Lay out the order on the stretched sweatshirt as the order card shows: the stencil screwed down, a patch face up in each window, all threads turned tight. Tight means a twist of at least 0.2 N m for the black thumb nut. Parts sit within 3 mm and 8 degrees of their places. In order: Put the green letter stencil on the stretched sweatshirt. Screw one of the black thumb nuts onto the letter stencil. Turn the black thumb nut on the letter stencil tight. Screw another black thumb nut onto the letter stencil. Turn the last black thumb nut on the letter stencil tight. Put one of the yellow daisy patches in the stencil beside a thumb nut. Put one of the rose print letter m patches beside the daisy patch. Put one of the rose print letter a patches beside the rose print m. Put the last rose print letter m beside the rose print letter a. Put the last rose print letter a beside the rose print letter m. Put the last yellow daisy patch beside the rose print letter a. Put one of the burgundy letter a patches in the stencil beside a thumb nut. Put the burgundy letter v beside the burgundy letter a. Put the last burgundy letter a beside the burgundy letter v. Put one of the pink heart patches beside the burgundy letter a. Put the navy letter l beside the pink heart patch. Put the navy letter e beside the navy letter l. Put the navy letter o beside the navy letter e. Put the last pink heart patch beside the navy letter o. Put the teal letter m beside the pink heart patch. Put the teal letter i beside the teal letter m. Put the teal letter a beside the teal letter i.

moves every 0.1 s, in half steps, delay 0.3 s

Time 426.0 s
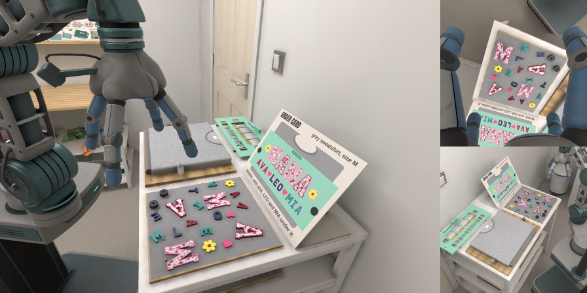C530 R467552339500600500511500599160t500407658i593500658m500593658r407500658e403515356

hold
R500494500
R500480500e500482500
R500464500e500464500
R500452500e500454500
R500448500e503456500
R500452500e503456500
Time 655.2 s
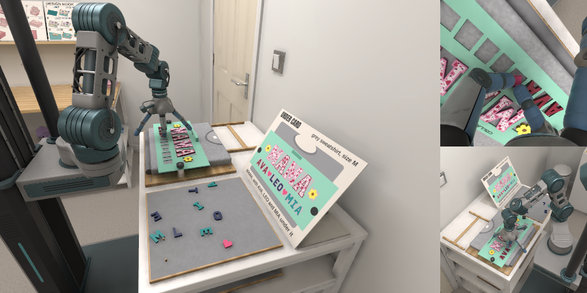C530 R442610473500600500471500596005t500489657i612500648m500513658r388500648e425506415

R500502500
hold
hold
Rt500503499m500496498
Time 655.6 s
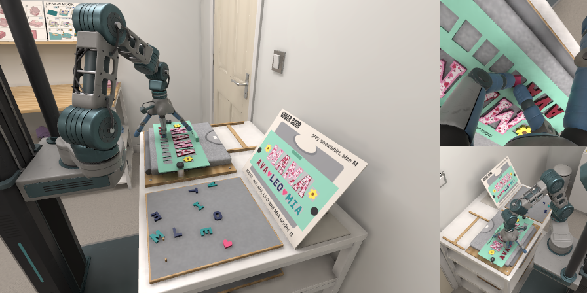C530 R442611473500600500471500596005t500489657i612500648m500513658r388500648e425507415

Rt500498500i505500496m500500499r495500496
R500500500t500493500i510500492m500505500r490500492
Rt500492500i511500491m500506500r489500491
Rt500493500m500506500
Rt500497500
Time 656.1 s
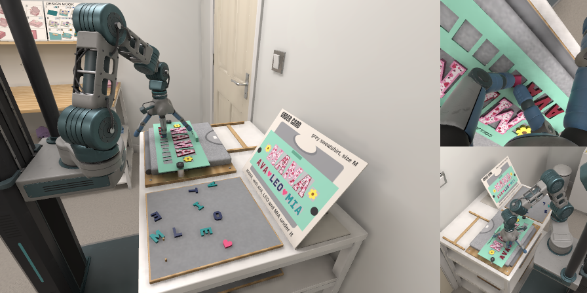C530 R442611473500600500471500596005t500489657i615500646m500513657r385500646e425507415

hold
hold
hold
R500498500
R500492500
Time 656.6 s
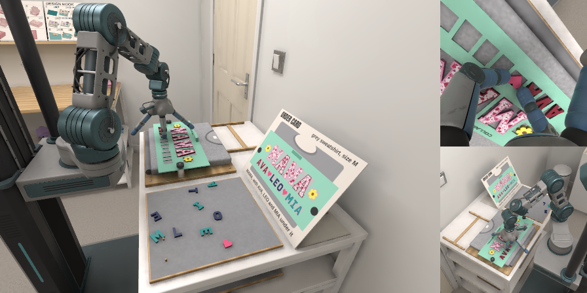C530 R442611473500600500471500596019t500481657i624500638m500519657r376500638e425507415

R500484500
R502478493
R505478482
R513476458
R522472432
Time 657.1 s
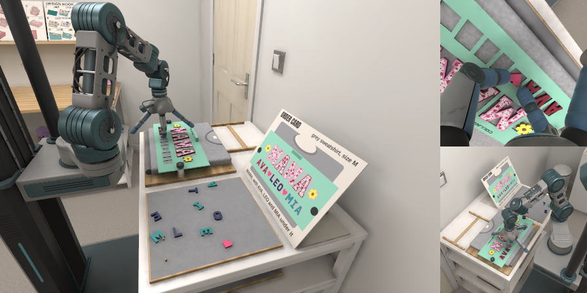C530 R442609473500600500471500596020t500481657i624500638m500519657r376500638e424506414

R530472405500498500500
R536482381
R539494370
R541500366497498500500
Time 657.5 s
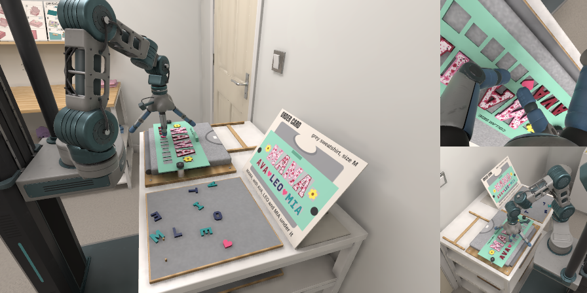C530 R445603462500600501470499596020t500481657i624500638m500519657r376500638e422503406

R542500365
R544500363
R542500362
R541500363497498500500
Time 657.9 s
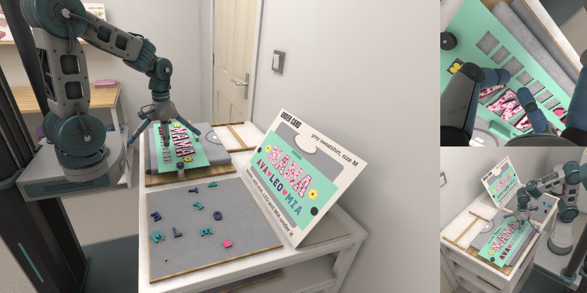C530 R453602435500600501469499595020t500481657i624500638m500519657r376500638e414501388

R542500365
R544500363
R544500363499500499500
R544500363499498499500
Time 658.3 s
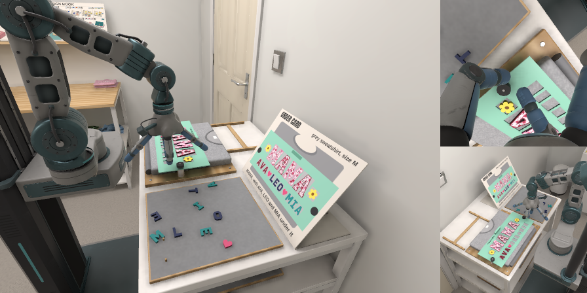C530 R461602409500600501468499595020t500481657i624500638m500519657r376500638e406500380

R542508368e533514473
R542520373
R534530391
R530534417499498499500
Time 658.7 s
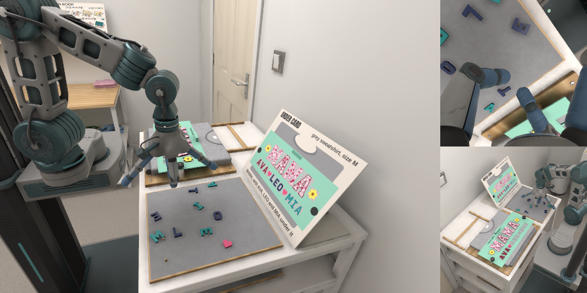C530 R470602377500600501467499594020t500481657i624500638m500519657r376500638e407501377

R520532447
R510522472
R505514490
hold
